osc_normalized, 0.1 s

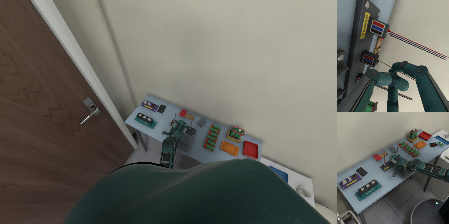R 386 -372 74, 44 -89 -12, -7 -17 98, 8, tips 0 21 118, 6 4 150, -7 4 151. Base. Head -35 55. Camera 90 -42 824, 47 -33 -82, -57 -82 0

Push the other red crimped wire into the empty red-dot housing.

[0.000, 0.000, 0.000, 0.000, 0.000, 0.000, 1.00, 0.000, 0.000, 0.000, 0.000, 0.000, 0.000, 0.000, 0.000, 0.000, 0.000, 0.000, 0.000, 0.000, 0.000]
